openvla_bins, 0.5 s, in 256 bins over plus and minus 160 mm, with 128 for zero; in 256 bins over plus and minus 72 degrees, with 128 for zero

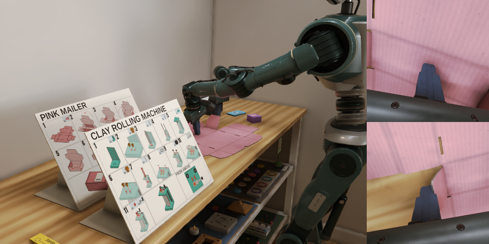R 162 -26 1829, -5 96 27, -62 18 -76, 0. L 63 44 1731, 14 87 48, -58 46 -67, 0. Base. Camera 570, 2 -95 -30

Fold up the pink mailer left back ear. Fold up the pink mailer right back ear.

101 156 103 113 124 139 0 128 128 128 128 128 128 0 128 128 128
